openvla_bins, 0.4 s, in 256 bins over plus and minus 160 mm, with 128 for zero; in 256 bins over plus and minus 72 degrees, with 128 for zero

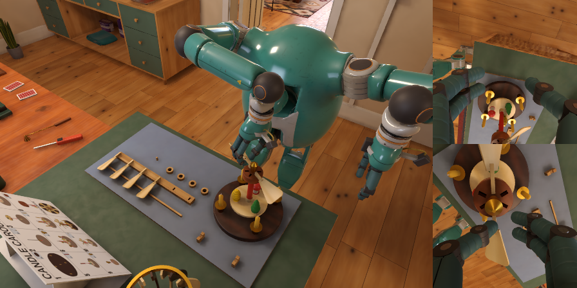R 88 37 815, -13 71 69, -86 26 -43, 16, tips 0 -17 146, 12 16 146, -12 16 147. L 355 96 686, -1 72 70, -43 63 -65, 50, tips 0 34 145, 12 -33 147, -12 -33 147. Base. Camera 850, 0 -72 -69

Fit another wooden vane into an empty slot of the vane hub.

127 129 126 121 129 129 33 128 128 128 128 128 128 128 128 128 128 128 128 128 128 128 102 128 128 128 128 128 128 128 128 128 128 128 128
